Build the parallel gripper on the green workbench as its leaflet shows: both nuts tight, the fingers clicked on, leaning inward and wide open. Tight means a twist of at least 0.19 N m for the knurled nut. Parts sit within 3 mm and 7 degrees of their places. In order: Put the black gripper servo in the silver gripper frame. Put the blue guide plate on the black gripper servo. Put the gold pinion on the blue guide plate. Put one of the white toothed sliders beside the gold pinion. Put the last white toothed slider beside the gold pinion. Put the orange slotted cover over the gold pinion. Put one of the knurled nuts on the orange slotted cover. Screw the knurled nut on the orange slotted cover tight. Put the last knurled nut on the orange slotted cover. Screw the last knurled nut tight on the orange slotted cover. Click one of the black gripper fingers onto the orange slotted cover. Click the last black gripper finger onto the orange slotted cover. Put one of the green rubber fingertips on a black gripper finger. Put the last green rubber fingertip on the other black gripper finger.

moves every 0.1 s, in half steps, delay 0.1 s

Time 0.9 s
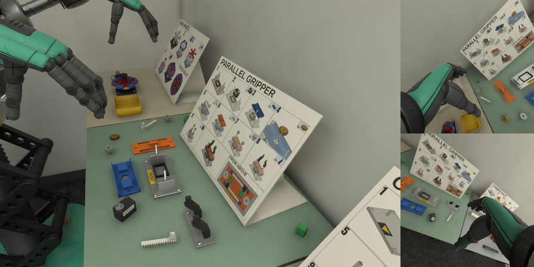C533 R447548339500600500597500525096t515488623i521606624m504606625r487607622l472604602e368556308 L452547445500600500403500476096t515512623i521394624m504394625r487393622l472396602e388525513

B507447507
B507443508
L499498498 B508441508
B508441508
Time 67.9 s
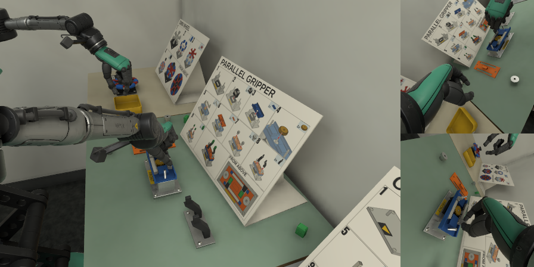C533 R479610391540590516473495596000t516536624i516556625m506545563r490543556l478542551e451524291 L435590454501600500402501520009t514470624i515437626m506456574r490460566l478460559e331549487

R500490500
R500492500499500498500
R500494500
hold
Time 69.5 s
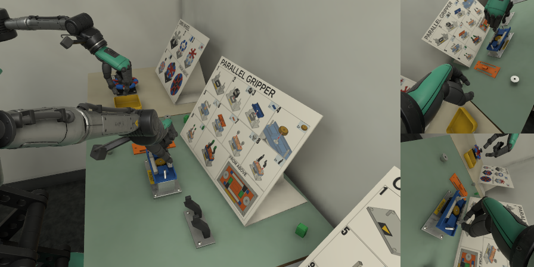C533 R479608391541590517470496595000t515537624i516557625m506545563r490543556l478542551e451525289 L435590454501600500402501520009t514470624i515437626m506456574r490460566l478460559e331549487

R500508500
hold
R499502498
R501502497
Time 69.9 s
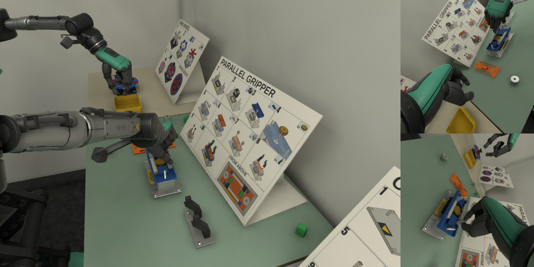C533 R480609391541590518470495595000t515537624i516557625m506545563r490543556l478542551e451526290 L435590454501600500402501520009t514470624i515437626m506456574r490460566l478460559e331549487

hold
R500500500
R499500503
R497500504
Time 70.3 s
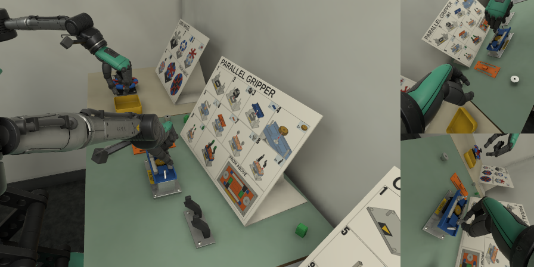C533 R480610391541590518470495595000t515537624i516557625m506545563r490543556l478542551e451526289 L435590454501600500402501520009t514470624i515437626m506456574r490460566l478460559e331549487

hold
R499502498
R501502497
hold
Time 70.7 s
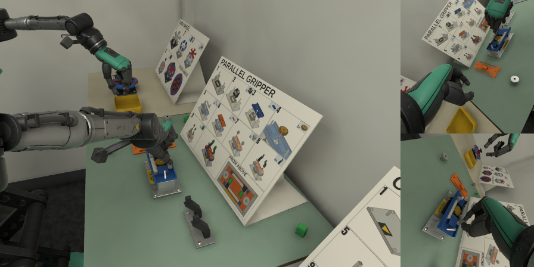C533 R479610391541590518470495595000t515537624i516557625m506545563r490543556l478542551e452526290 L435590454501600500402501520009t514470624i515437626m506456574r490460566l478460559e331549487

hold
hold
hold
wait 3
R500496500
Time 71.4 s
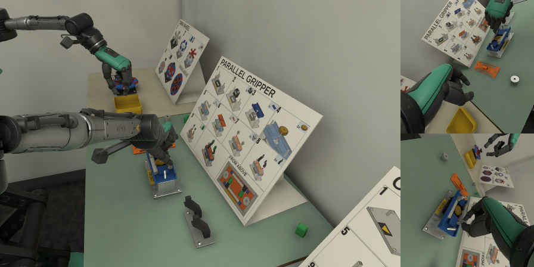C533 R479610391541590518470495595000t515537624i516557625m506545563r490543556l478542551e452526290 L435590454501600500402501520009t514470624i515437626m506456574r490460566l478460559e331549487

R500494500
R500492500
R499492498497498499500
R499494498
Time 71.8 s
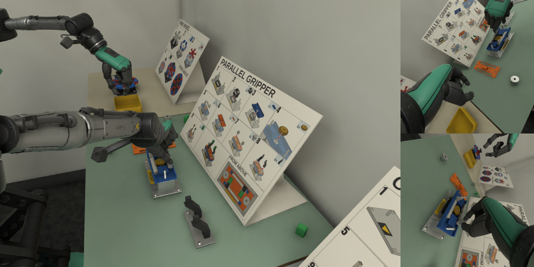C533 R479609391541590517470495595000t515537624i516557625m506545563r490543556l478542551e451526289 L435590454501600500402501520009t514470624i515437626m506456574r490460566l478460559e331549487

R500496500500500500500
hold
hold
R500500500
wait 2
R500502500
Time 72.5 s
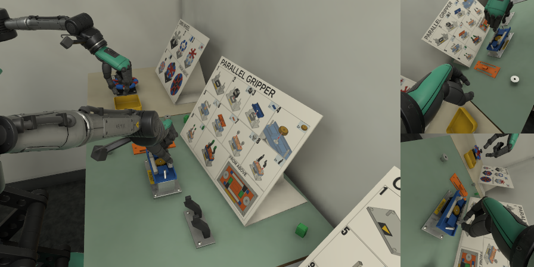C533 R480608391541590517470496595000t515537624i516557625m506545563r490543556l478542551e451526289 L435590454501600500402501520009t514470624i515437626m506456574r490460566l478460559e331549487

R499506498
R499506498502500499500
R500504500
R499502503
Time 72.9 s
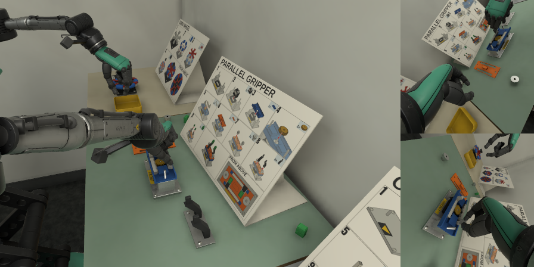C533 R480609391541589518470495595000t515537624i516557625m506545563r490543556l478542551e451526289 L435590454501600500402501520009t514470624i515437626m506456574r490460566l478460559e331549487

hold
hold
hold
R501500497t501512496i502488495
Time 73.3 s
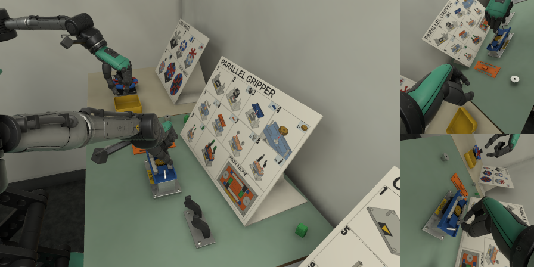C533 R479610391541589518470495595000t515537624i516557625m506545563r490543556l478542551e452526290 L435590454501600500402501520009t514470624i515437626m506456574r490460566l478460559e331549487

R500500496
R501500497
R501500502
R499502503
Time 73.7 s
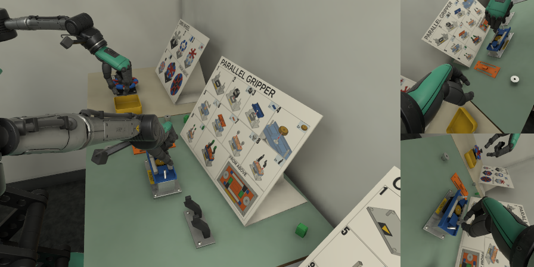C533 R480610391541589518470495595000t515537624i516557625m506545563r490543556l478542551e451526289 L435590454501600500402501520009t514470624i515437626m506456574r490460566l478460559e331549487

hold
hold
hold
hold
hold
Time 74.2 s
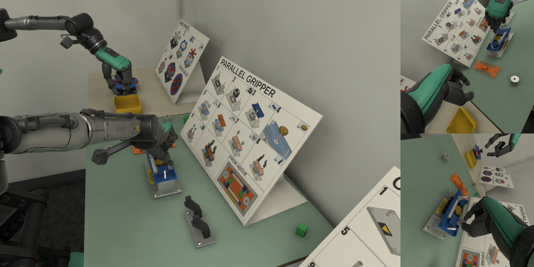C533 R480610391541589518470495595000t515537624i516557625m506545563r490543556l478542551e452526290 L435590454501600500402501520009t514470624i515437626m506456574r490460566l478460559e331549487

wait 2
R500500500
R499504498
R499506498499502498500
R500506500e501496506
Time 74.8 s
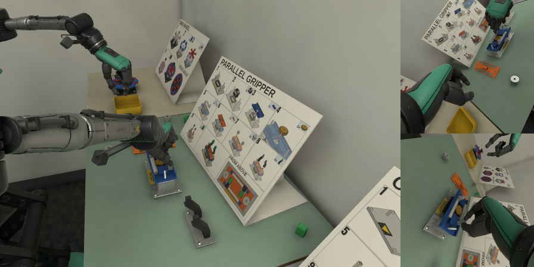C533 R479611391541589518470495595000t515537624i516557625m506545563r490543556l478542551e452526290 L435590454501600500402501520009t514470624i515437626m506456574r490460566l478460559e331549487

R500504500e502506499
Re501506497
hold
R500500500
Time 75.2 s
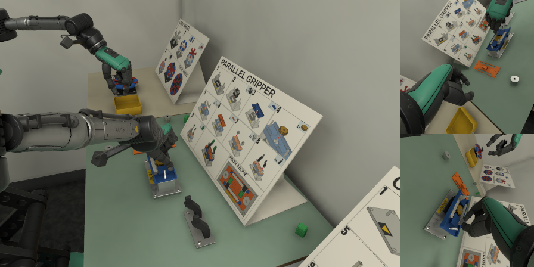C533 R479611391542589517470495595000t515537624i516557625m506545563r490543556l478542551e452526290 L435590454501600500402501520009t514470624i515437626m506456574r490460566l478460559e331549487

hold
hold
Rt501506498i501494498 L511506490500496500500t501505500i500495500
Rt501500500i500499500 L526516481500490500500t501510500i500489500
Rt500499500i500501500 L542532468500480500500t500511500i500489500
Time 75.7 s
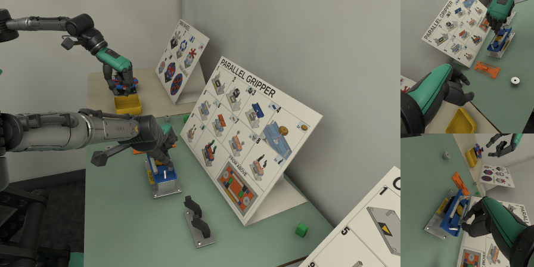C533 R479611391542589517471496595000t515537624i516557625m506545563r490543556l478542551e452526290 L436591452501600500402501518012t515472625i515434626m506456574r490460566l478460559e333549487

Rt500499500i500501500 L554548460500472500500
Rt500498500i500502500 L560558455502464499500
Rt500497500i500503500 L561560452502458499500e608522498
R500498500 L559562453502458499500e607522492
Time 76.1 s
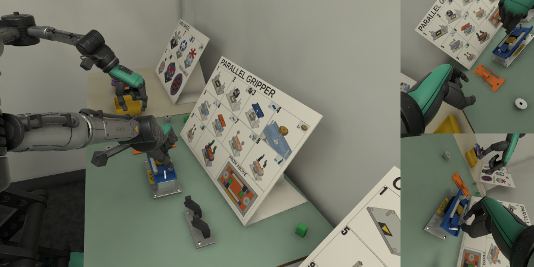C533 R479612391542589517471496595003t515534624i516559625m506545563r490543556l478542551e452526291 L448602444500600500400500495026t515482624i515425626m506456574r490460566l478460559e349553490

R500494500t500497500i499502500m500500502r500498502l500499501 L555560458501462497500
R499484498i499502500m500499507r500498506l501498505 L546556462501470497500
R500464496500502500500m500499505r500500505l500499503 L537546471502480499500
R498450477498512505500m500499507r500500503l501498505 L523536482502488499500
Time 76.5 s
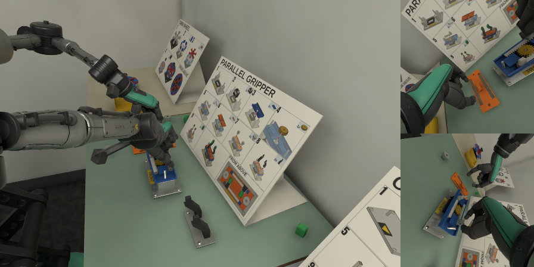C533 R480609391542589517471496596007t515531624i515562625m507544567r490541560l478541554e451525290 L460614435501600500404500471026t515482624i515425626m506456574r490460566l478460559e370558487

R497444453496524511500m500500505r500500502l500500503 L511528490
R498450432495532513500m500500505r500500502 L502514495
R499462420495538518500r500500502l500500502 L499504498
R501474415497544521500r500500502
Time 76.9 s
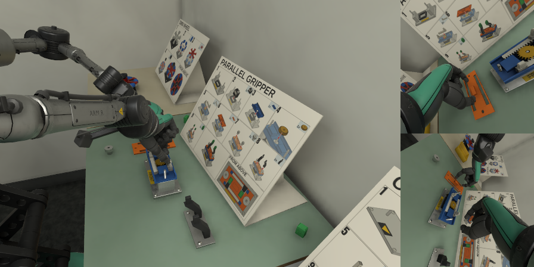C533 R479598379537593508489496599007t515531624i515563625m507544573r490541563l478540557e445519281 L462619433501600500406501467026t515482624i515425626m506456574r490460566l478460559e376562484

R501480415497548521500r500500502e455504435
R501482415500548522500r500500502l501500501
R501484415500548522500
R500486413502546521500r500499501l501499501
